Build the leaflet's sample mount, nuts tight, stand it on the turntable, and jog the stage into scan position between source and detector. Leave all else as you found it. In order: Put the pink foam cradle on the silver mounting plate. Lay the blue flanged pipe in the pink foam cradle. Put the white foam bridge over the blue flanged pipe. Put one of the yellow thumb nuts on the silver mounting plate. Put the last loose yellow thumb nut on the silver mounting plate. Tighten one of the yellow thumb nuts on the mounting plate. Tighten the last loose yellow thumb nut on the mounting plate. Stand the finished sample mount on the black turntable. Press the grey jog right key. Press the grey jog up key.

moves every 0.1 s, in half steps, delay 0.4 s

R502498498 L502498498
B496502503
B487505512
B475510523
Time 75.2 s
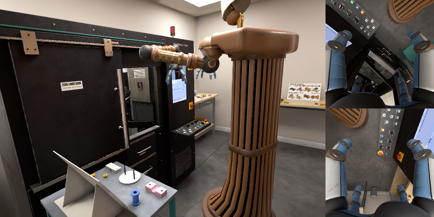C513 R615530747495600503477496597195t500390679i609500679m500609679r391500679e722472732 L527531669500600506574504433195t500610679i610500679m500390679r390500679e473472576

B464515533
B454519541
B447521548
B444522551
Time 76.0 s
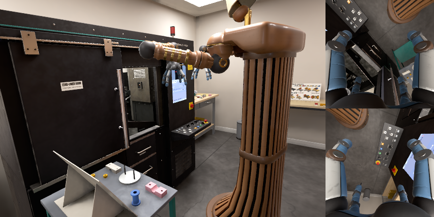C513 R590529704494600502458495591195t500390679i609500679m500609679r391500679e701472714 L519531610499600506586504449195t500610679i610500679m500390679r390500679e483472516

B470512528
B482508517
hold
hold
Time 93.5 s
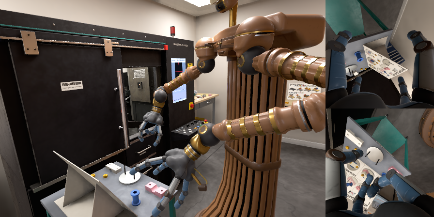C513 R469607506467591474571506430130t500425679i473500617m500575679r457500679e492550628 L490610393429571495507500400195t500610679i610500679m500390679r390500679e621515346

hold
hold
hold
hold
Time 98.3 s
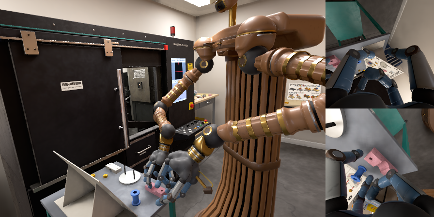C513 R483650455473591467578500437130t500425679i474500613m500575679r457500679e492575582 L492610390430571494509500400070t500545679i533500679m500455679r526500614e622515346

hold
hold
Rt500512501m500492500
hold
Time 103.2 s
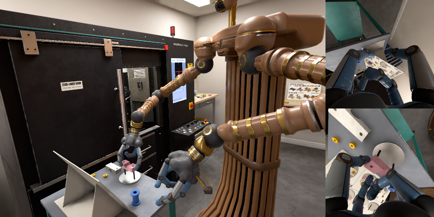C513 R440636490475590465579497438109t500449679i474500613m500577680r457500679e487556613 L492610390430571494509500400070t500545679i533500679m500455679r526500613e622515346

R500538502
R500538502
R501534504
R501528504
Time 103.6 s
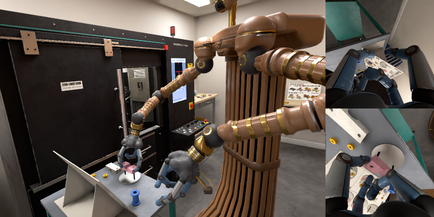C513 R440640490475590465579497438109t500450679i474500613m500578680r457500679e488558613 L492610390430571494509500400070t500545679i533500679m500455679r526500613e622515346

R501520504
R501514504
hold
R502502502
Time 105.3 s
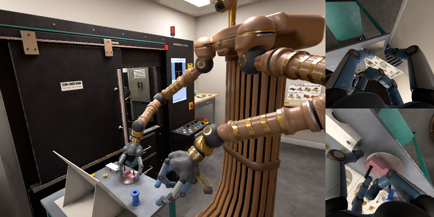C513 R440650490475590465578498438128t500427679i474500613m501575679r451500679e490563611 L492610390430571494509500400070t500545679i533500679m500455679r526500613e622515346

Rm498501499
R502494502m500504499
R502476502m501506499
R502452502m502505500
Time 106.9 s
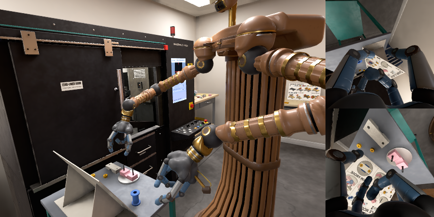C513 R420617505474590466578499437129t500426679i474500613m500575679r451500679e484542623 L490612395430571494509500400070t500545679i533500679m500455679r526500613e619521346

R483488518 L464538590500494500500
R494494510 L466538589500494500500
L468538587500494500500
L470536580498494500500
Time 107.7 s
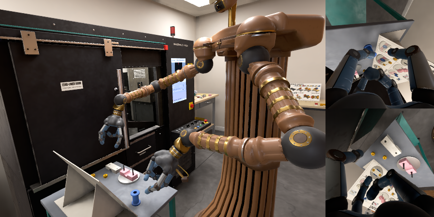C513 R407612516473590467577500437129t500426679i474500613m500575679r451500679e483537626 L474630434431571487517499402070t500545679i533500679m500455679r526500613e590560362

L501500504500500500500
hold
R502498500
hold
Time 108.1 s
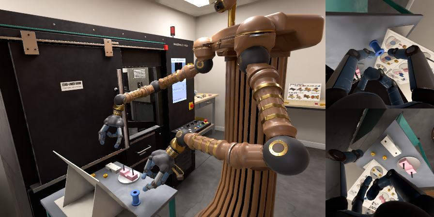C513 R408612516473590467577500437129t500426679i474500613m500575679r451500679e483537626 L472632439430571487518500402070t500545679i533500679m500455679r526500613e585566367

hold
hold
hold
R502498500 L502498500
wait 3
L498518498
L493538497
R502498500 L491546498
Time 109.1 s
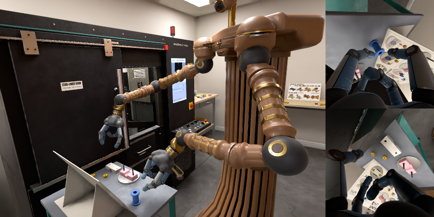C513 R408612515473590467577500437129t500426679i474500613m500575679r451500679e483537626 L472632438431571487518500402070t500545679i533500679m500455679r526500613e585566367

L487544497
L483534496
L479522496
L474514495
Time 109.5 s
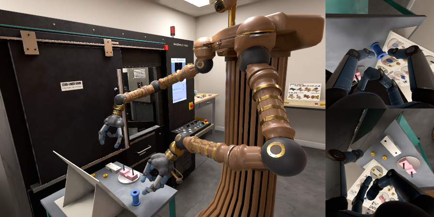C513 R408612515473590467577500437129t500426679i474500613m500575679r451500679e483537626 L470639438431571487518500402070t500545679i533500679m500455679r526500613e585568369

L474510495
L476508495
L478506494
L485504497
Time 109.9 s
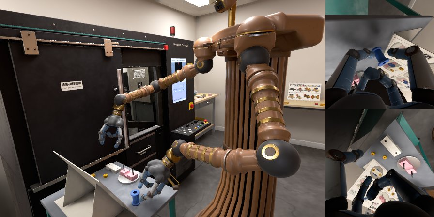C513 R407612515473590467577500437129t500426679i474500613m500575679r451500679e483537626 L464645437431571487518500402070t500545679i533500679m500455679r526500613e582570371

hold
L500498500
hold
hold
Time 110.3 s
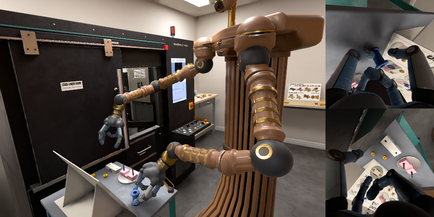C513 R407612515473590467577500437129t500426679i474500613m500575679r451500679e483537626 L460647436431571487518500402070t500545679i533500679m500455679r526500613e579570372

Lt500488501m500507501
Lt500492503
Lt500491502i499500499m500507501
Lt500487499m500507501
Lt500486498m500507501
Lt500490498m500507501
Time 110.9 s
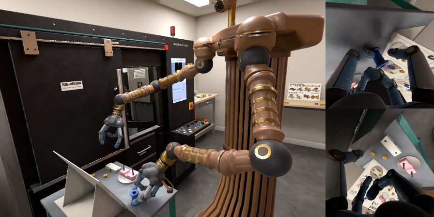C513 R407612515473590467577500437129t500426679i474500613m500575679r451500679e483537626 L460647436431571487518500402058t500537680i533500679m500459680r526500613e579570372

Lm500507500
Lt500497499i500500501m500508499
Lt500497499m500510498
Lm500509498
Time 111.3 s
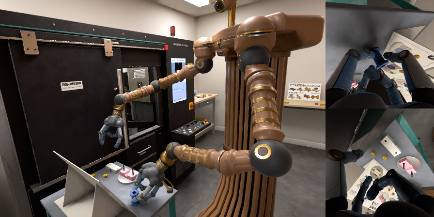C513 R407612515473590467577500437129t500426679i474500613m500575679r451500679e483537626 L460647436431571487518500402037t500523679i532500678m500467681r526500613e579570372

Lt500498499m500509498
Lt500498498m500511496
L502496500t500498497m500512495
L502482500m500514493
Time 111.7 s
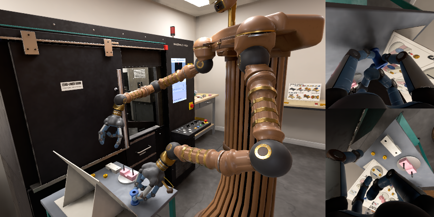C513 R407612515473590467577500437129t500426679i474500613m500575679r451500679e483537626 L460647436431571487518500402027t500522679i532500679m500474681r526500613e579570372

L502466502t500495496m500514492
L503462512491506498500t500492496
L499468523480516492500
L497472544464528485500
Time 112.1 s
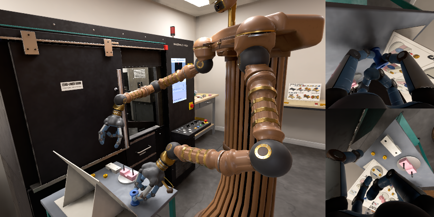C513 R407612515473590467577500437129t500426679i474500613m500575679r451500679e483537626 L460646436431571487518500402025t500524678i532500679m500479680r526500613e578570372

L494470559451538482500e379456518
L492468569442544480500e397488543
L493468573440548476500e419520563
L497468572440546476500e407502563
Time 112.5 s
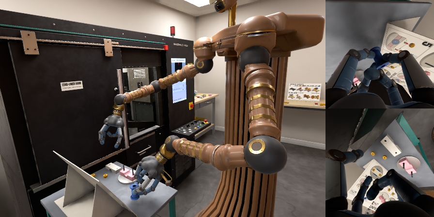C513 R408612515473590467577500437129t500426679i474500613m500575679r451500679e483537626 L460639441433573484506484401025t500524678i532500679m501480679r526500613e567563371

L498470568442546478500e383466562
L492474565440546478500
L489480564440546476500
L486484560444546469500
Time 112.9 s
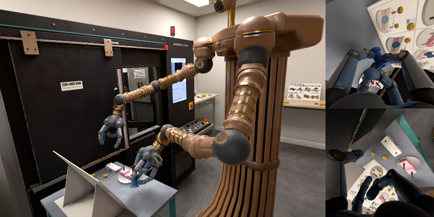C513 R407612515473590467577500437129t500426679i474500613m500575679r451500679e483537626 L458632456438574474468446422025t500524678i532500679m501480679r526500613e546562381

L483490555449548462500
L480496551452548459500
L478500548452546457500
L475504546452546457500
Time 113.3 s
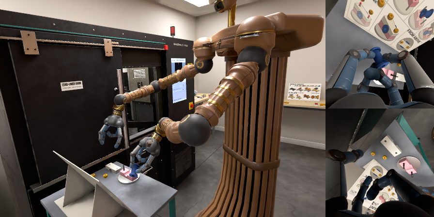C513 R407612515473590467577500437129t500426679i474500613m500575679r451500679e483537626 L455628471442572463431432476025t500524678i532500679m501480679r526500613e520549397

L475504544452546457500
L477506544454546459500e461474592
L478506542457544460500e470484590
L486506532464536467500
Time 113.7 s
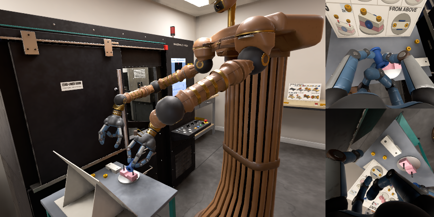C513 R407612515473590467577500437129t500426679i474500613m500575679r451500679e483537626 L450629481450573454413458527025t500524678i532500679m500480679r526500613e503536417

L490506521475526477500
L496516511487514488500
L501526504497506497500
L502522500
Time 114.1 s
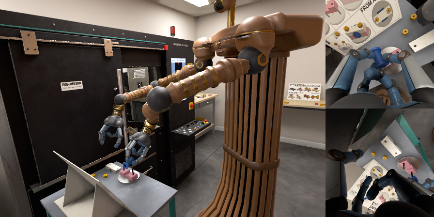C513 R407612516473590467577500437129t500426679i474500613m500575679r451500679e483537626 L445630489455571445420495560025t500524678i532500679m500480679r526500613e496531437

L502508498
hold
hold
L500508502495498505500
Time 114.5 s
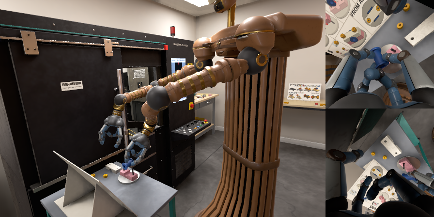C513 R407612515473590467577500437129t500426679i474500613m500575679r451500679e483537626 L445635490455570445423500563025t500524678i532500679m500480679r526500613e496532441

L497518505490496508500
L497522505490494508500
L497520505491496508500
L500522502495498505500
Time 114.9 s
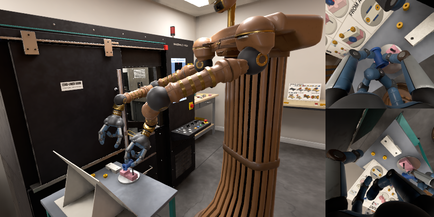C513 R407612515473590467577500437129t500426679i474500613m500575679r451500679e483537626 L444636491454569444422500563024t500524678i532500679m500480679r526500613e496533443

L503522497
L503518497
L504516499
L502514500
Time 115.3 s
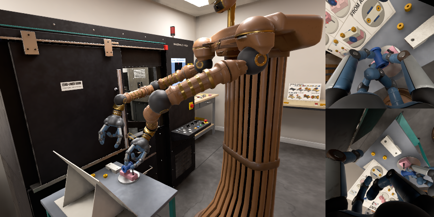C513 R407612516473590467577500437129t500426679i474500613m500575679r451500679e483537626 L443641492453563438420500560024t500524678i532500679m500480679r526500613e497538451

L502510500
L502504500
Lt500498501m499501500
Lt500496501m498501500
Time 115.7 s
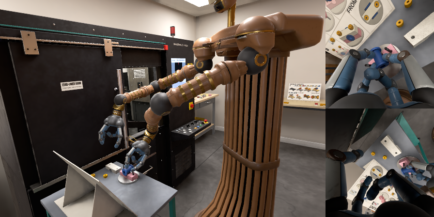C513 R407612515473590467577500437129t500426679i474500613m500575679r451500679e483537626 L443646491453563438420500560024t500524678i532500679m500480679r526500613e499541453

Lt500494501m497503499
Lt500493500m497506498
Lt500493498m496509496
Lt500504499m497501498
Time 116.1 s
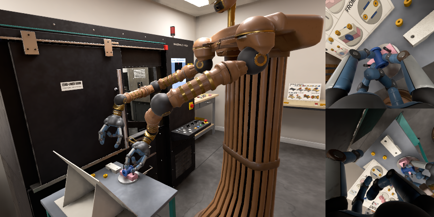C513 R408612516473590467577500437129t500426679i474500613m500575679r451500679e483537626 L443646492453563438420500560026t500523680i532500679m501477680r526500613e499541453

Lt500510499m497495499
Lt500510499m497493500
Lt500510499m498492501
Lt500511499m498488503
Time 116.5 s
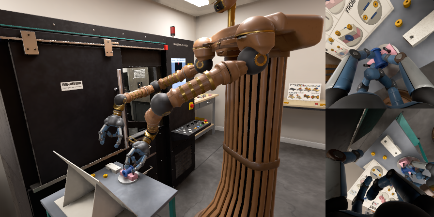C513 R407612516473590467577500437129t500426679i474500613m500575679r451500679e483537626 L443646492453563438420499560026t500522680i532500679m500477680r526500613e499541453

Lt500511498m498488504
Lt500512500m498492504
L503500497t500510502m497499502
Lt500507506m495505501
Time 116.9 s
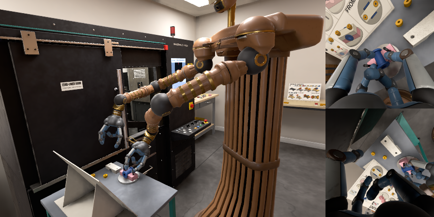C513 R407612515473590467577500437129t500426679i474500613m500575679r451500679e483537626 L443646492453563438420500560045t500535677i532500679m501470680r526500613e499541453

Lt500505506m494507500
Lm492508499
Lm491509497
Lm491506497
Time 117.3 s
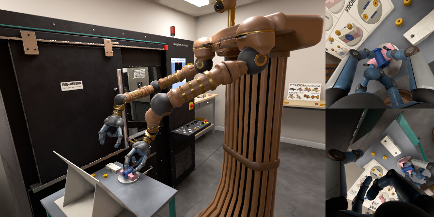C513 R408612515473590467577500437129t500426679i474500613m500575679r451500679e483537626 L444646492453563438420500561050t500539679i532500679m502469682r526500613e499541453

Lm491501497
R506512499e497500495 L506490507m492495499
R510532500 L516472519m494493500
R513552503 L525458529m499490502
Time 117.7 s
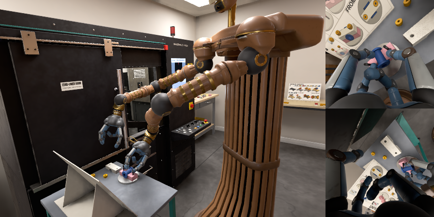C513 R408612516473590467577500437129t500426679i474500613m500575679r451500679e483537626 L444646492453563438421500561043t500539680i532500679m500477680r526500613e499541453

R518566506 L533452528m506493501
R519570504 L537456508504500501500m506497500
R517570504 L537462484509502504500m504500499
R515556501 L541470446514504507500m502501499e498474415
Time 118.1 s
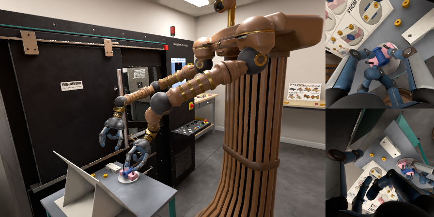C513 R409621516473590467577500437129t500426679i474500613m500575679r451500679e484540626 L447639496453563438421500561055t500544682i532500679m494469680r526500613e498539453

R512540499 L545478416521504510500e507470380
R506522501 L546480402523506509500
R504510499 L550482399523506509500
L550480401523506509500
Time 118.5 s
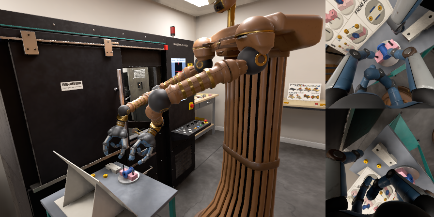C513 R412635517473590467577499437129t500426679i474500613m500575679r451500679e488549625 L455632491448566446422491563056t500544682i532500679m500468679r526500613e497534442

L549480403523506509500
R504498501500498500500 L549480403523504509500
L551482403523504509500
L549482405523506509500
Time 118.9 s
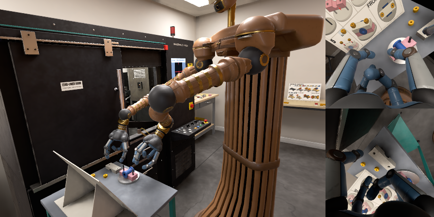C513 R412637517473590467577500437129t500426679i474500613m500575679r451500679e489550625 L464628472441570459427476563056t500544682i532500679m500468679r526500613e503527411

L548482408521506510500
L539486426518506506500e597474399
L530490449513504505500e594498416
R502498500 L516494470e561508452
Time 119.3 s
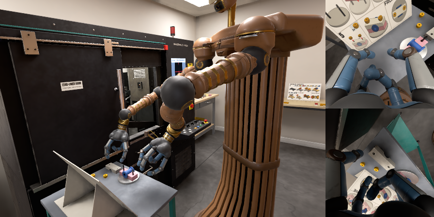C513 R412637517473590466578500437129t500426679i474500613m500575679r451500679e489550625 L475624450434571476432457560056t500544682i532500679m500468679r526500613e518517383

L507496486502502502500
hold
hold
hold
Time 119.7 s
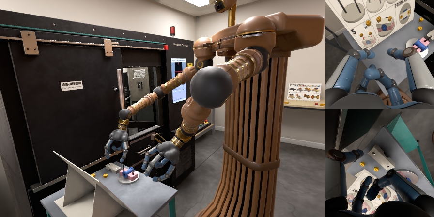C513 R413637517473590467578500437129t500426679i474500613m500575679r451500679e489550625 L480622440431571483435451558056t500544682i532500679m500468679r526500613e536515366

hold
R499514494
R493532487
R491540486e488514466
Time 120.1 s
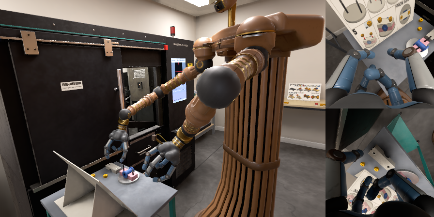C513 R412637517473590467578500437129t500426679i474500613m500575679r451500679e489550625 L480622439431571484436450558056t500544682i532500679m500468679r526500613e537514365

R491540488e489512470
R496538493
R500532498
R502528500
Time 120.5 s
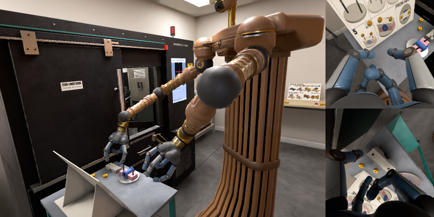C513 R410644514474591467578500437129t500426679i474500613m500575679r451500679e488552621 L480622439431571484436450558056t500544682i532500679m500468679r526500613e537514365

R502524500
R502516502
R502506500
hold
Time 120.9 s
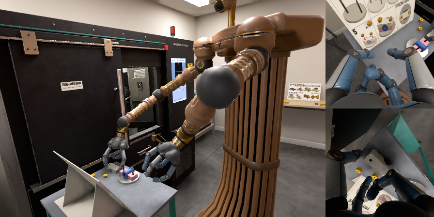C513 R410651514474590467578500437129t500426679i474500613m500575679r451500679e488556617 L480622439431571484436450558056t500544682i532500679m500468679r526500613e537514365

hold
R502498502
hold
Rt500514500m500491500
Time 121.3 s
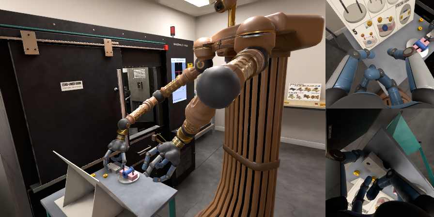C513 R410654514473590467578500437129t500426679i474500613m500575679r451500679e489557616 L480622439431571484436450558056t500544682i532500679m500468679r526500613e537514365

Rt500512500m500492500
Rt500512500m500492500
Rt500510500m500493500
Rt500510500
Rt500508500m499493500
Rm499491500
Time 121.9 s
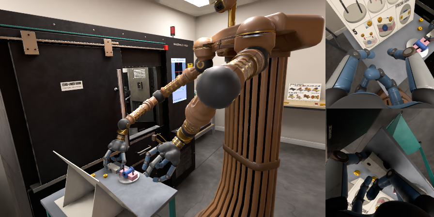C513 R410654514473590467578500437111t500437679i474500613m500568679r451500679e489557616 L480622439431571484436450558056t500544682i532500679m500468679r526500613e537514365

hold
hold
Rt500505499m501490499
hold
hold
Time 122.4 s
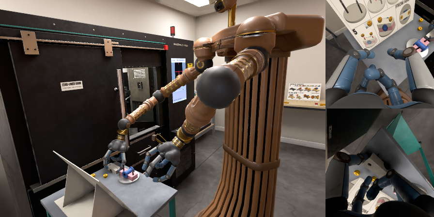C513 R410654514473590467578500437109t500440680i474500613m500569680r451500679e489557617 L480622439431571484436450558056t500544682i532500679m500468679r526500613e537514365

R502482502
R502464502
R502450500
R504442499
R507428496
R517420486e484462510
R540440469500498500500
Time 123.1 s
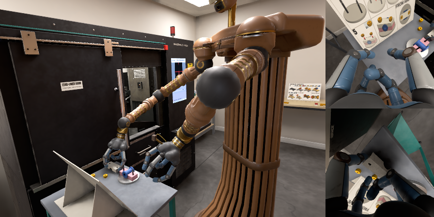C513 R410647514473590467578500437109t500440680i474500613m500569680r451500679e488554619 L480622439431571484436450558056t500544682i532500679m500468679r526500613e537514365

R565468449
R577490438
R577500438500498498500
R575504441
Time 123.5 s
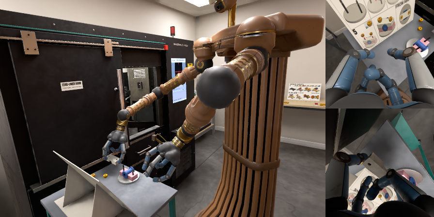C513 R412633512473590467578500437109t500440680i474500613m500569680r451500679e486548622 L480622439431571484436450558056t500544682i532500679m500468679r526500613e537514365

R572504444500498500500
R556502457
R539502471
R521500485
